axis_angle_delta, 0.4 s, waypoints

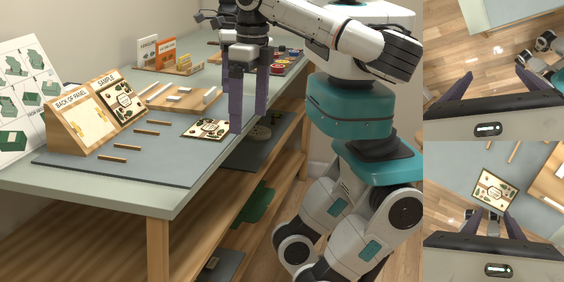R 363 -124 147, 0 0 -100, -13 -99 0, 60. L 400 345 206, 0 0 -100, -57 -82 0, 126. Base. Camera 671 1548 626, -15 -92 -36, -99 15 2

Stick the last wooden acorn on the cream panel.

done
